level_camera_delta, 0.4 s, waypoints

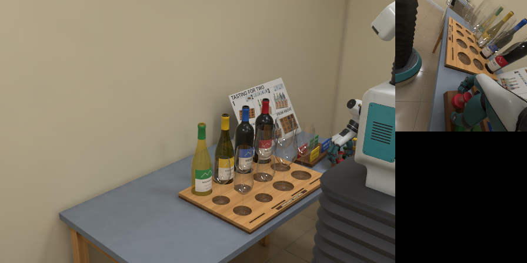R 629 941 1916, 0 100 0, -95 0 -32, 52, tips 15 13 124, 24 80 125, 6 81 125, -10 40 66, -22 39 59. Base. Camera 989, 0 39 92, 100 0 0

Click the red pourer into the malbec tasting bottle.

R500500500500500500486t500507500i500491500m500493500r500500500l500500500 B500500500
